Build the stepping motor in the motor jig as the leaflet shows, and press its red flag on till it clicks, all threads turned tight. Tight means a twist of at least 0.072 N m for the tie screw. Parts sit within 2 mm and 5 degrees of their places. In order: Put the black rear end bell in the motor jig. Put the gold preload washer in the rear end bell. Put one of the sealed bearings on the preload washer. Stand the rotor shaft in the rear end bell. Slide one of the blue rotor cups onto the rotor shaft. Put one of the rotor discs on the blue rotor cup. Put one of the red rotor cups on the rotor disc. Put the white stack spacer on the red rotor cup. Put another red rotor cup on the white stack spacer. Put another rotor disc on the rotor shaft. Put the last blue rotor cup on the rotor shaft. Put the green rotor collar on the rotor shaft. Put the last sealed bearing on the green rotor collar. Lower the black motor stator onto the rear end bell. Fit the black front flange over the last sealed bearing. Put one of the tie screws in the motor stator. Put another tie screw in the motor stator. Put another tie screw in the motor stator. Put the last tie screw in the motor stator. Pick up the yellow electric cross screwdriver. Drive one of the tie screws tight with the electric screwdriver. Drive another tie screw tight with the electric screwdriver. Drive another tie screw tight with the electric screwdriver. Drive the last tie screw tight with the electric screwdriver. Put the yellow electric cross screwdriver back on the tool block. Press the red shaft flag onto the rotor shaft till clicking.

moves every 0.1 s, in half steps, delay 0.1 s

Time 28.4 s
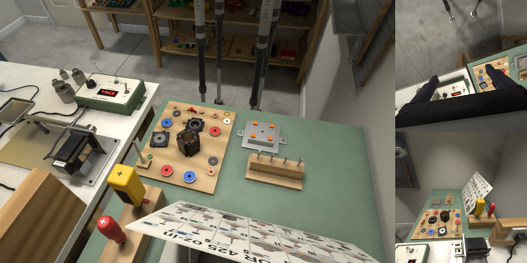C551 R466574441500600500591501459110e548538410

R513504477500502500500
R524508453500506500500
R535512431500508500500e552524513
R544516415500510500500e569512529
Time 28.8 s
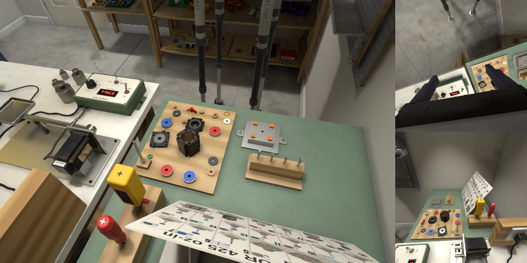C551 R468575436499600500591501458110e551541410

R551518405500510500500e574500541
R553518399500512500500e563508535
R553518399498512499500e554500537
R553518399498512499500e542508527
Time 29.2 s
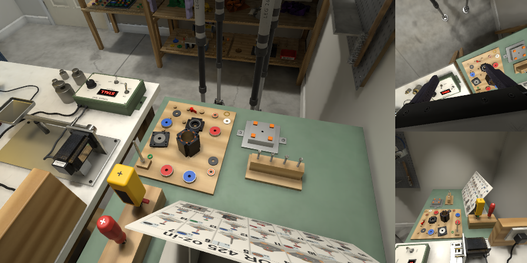C551 R477578417499600501587501451110e565544417

R553518399498512499500e534500527
R550518400500512500500e525496522
R549516404498510499500
R543514417498508499500
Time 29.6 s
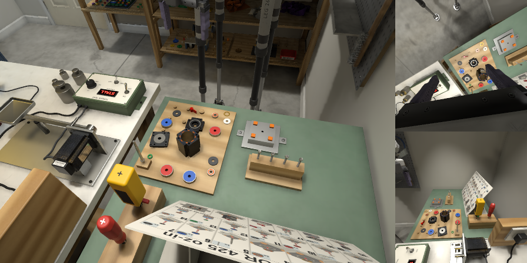C551 R488582397499600501583501444110e573544422

R535512431498508499500
R522508452
R513506470
R506502487499502498500
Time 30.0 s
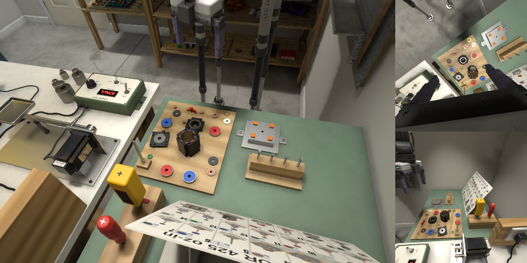C551 R495585382499600500580501439110e574548422

hold
R500500500500500500500
R499500502
hold
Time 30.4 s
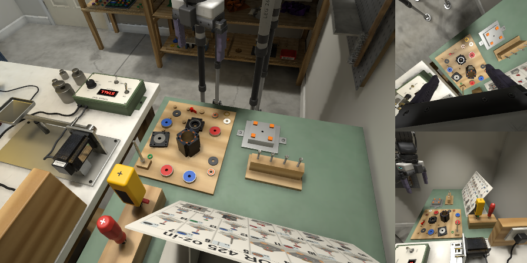C551 R496585380500600500579500439110e574548422

hold
hold
B503497503
B513490510
B526481520
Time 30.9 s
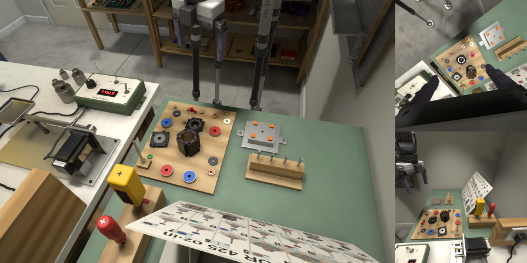C551 R496585380500600500579500439110e574548422

B536473529
B541469533
B539471531
B530477524
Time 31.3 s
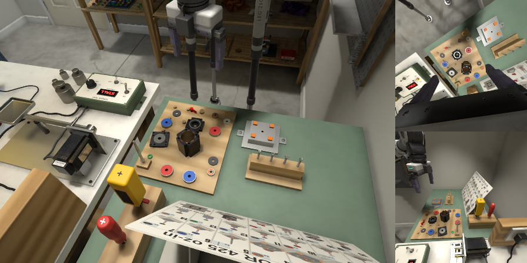C551 R494585369500600500584500445110e569548416

B516487513
hold
hold
hold
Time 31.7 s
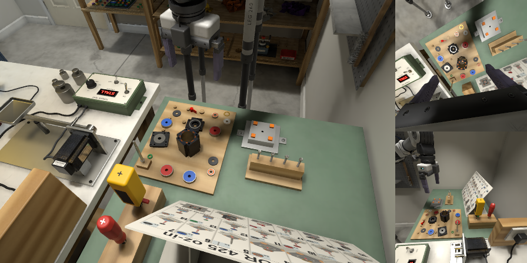C551 R492585362500600500586500449110e565548412

hold
hold
hold
R500500500
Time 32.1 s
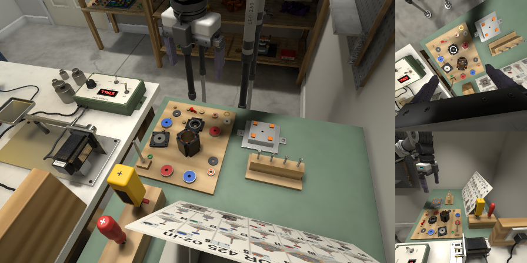C551 R493585362500600500586500449110e566548413

R493500494
R486500485
R473500471
R461500457
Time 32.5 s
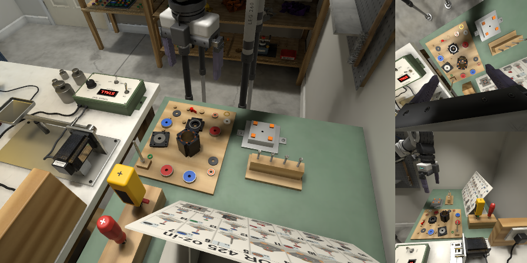C551 R491585361500600500586500449110e564548411

R449500445
R445500440
R451500446
R461500457
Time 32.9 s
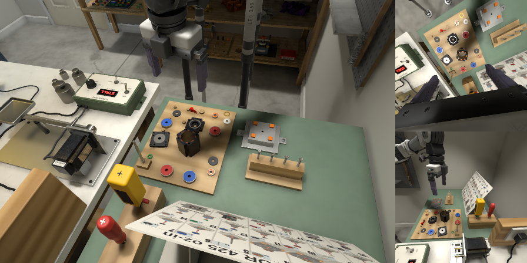C551 R482585351500600501586500449110e554547403

R473500471
R483500480
hold
hold
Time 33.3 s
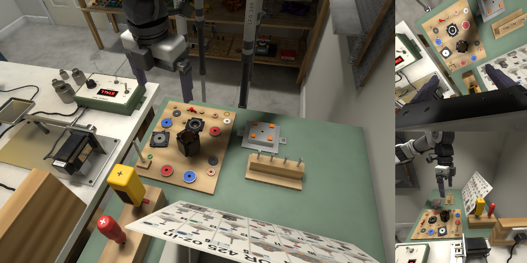C551 R476585344500600500586500449110e546547398

hold
hold
hold
R500490500
R499484502500496500460
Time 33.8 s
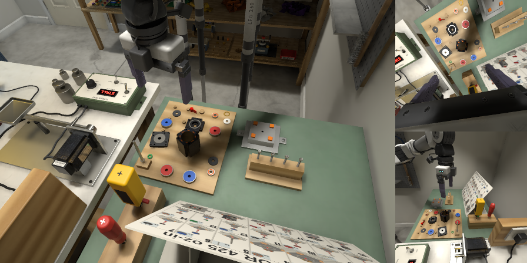C551 R476585344500600500586500449110e546547397

R503490509500480500460
R509508519500460500460
R514530531500438500500
R515548540500422500500
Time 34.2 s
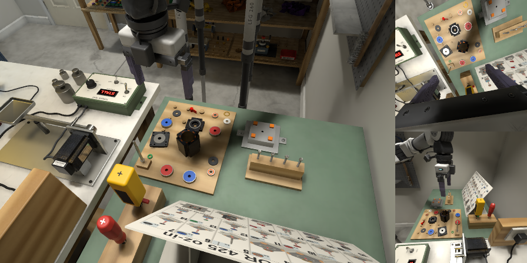C551 R476584346500600500592500461110e548545399

R519560543500412500470
R519566543500410500500
R518570545500410500500e537500530
R518574545500410500500
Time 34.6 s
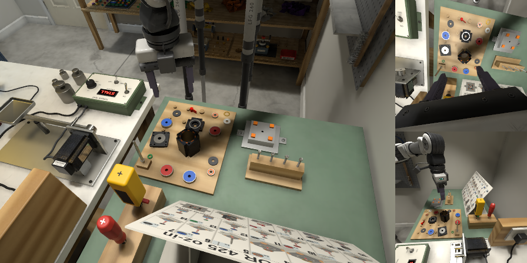C551 R479593353500600500599500511070e555546404

R520576546500408500500
R519578543499408502500
R519582543499410502500
R519586543500416500500
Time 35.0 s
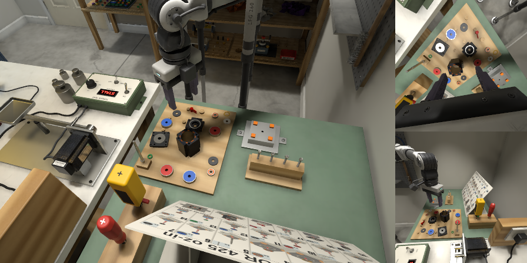C551 R484610363500600500567500574066e562547409

R516586538500438500500
R513584533500460500500
R510580524
R506570514500494500500
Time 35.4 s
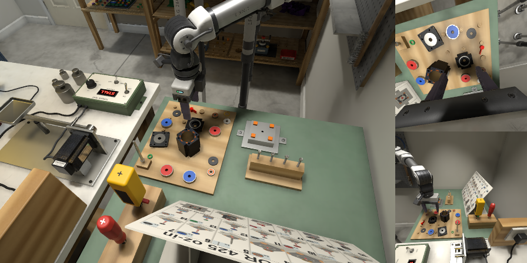C551 R487628371500600500528500596066e566551412

R503552505
R499532502
R500514500
R500504500
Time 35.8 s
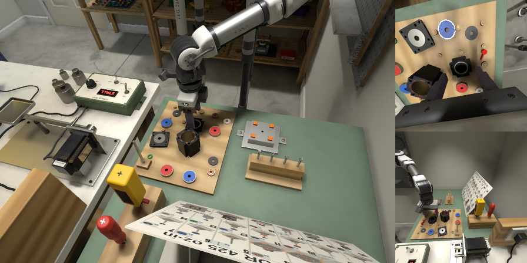C551 R488639373500600500525500597066e567556411

hold
hold
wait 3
R500508500
R501518498
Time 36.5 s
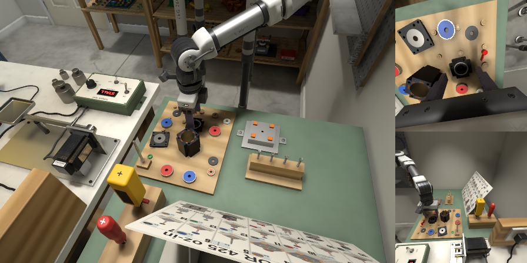C551 R488640373500600500525500597066e567556411

R501528498
R500534500
R500530500
R500520500
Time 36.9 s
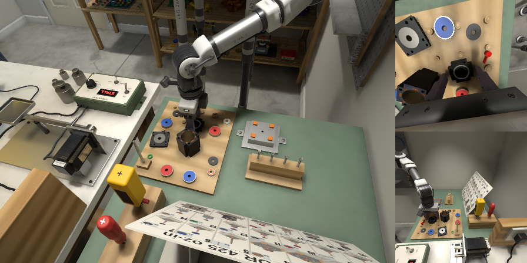C551 R488646373500600500525500597066e566559410

hold
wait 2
R500500500500500500460
R500500500500500500460
R500500500500500500460
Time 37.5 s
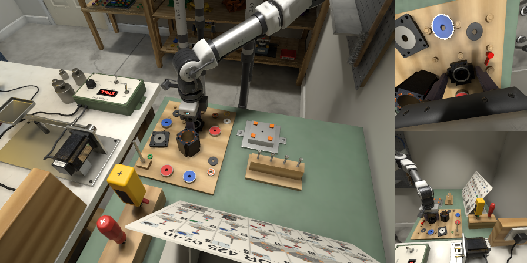C551 R488648373500600500525500597066e566560409

hold
R500500500500500500460
R500500500500500500490
R500500500500500500490
R500500500500500500490
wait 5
R500490500
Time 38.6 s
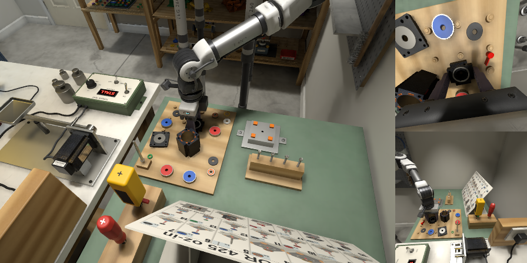C551 R488648373500600500525500597055e566560409

R504478499
R522464496
R545458490500502500500
R571458486
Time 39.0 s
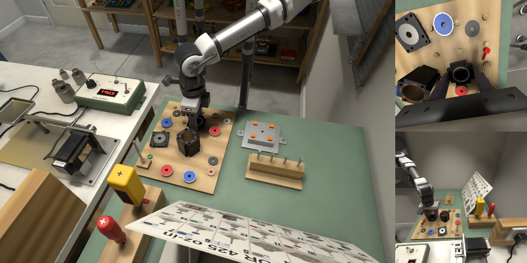C551 R491643372500600500525500597055e567558411

R591464481
R600470478500502500500
R602478478
R603484476
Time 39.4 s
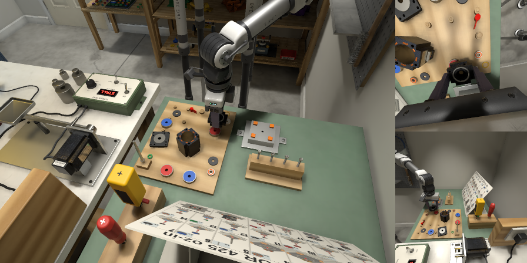C551 R509636368500600500527500596055e576554423

R604488479500502500500
R602494478
R596502480
R578514483
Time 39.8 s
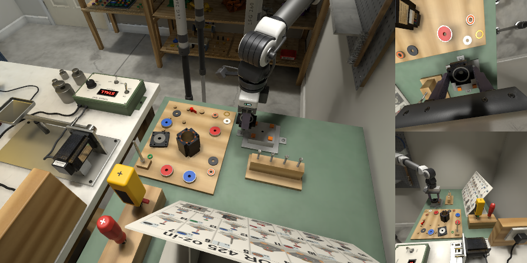C551 R530634363499600500528501596055e582553434

R560520488501500498500
R533522493
R513520498
R501512498
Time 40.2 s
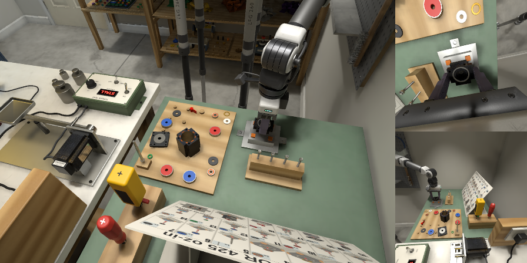C551 R540638361500600500528500596055e584556438

hold
hold
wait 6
R500510500
R501520498
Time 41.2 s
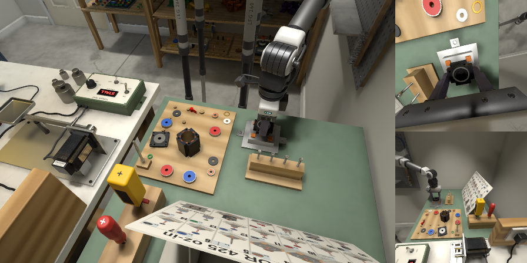C551 R540639361500600500528500596055e584557437

R501524498
R501520498
R500512500
hold
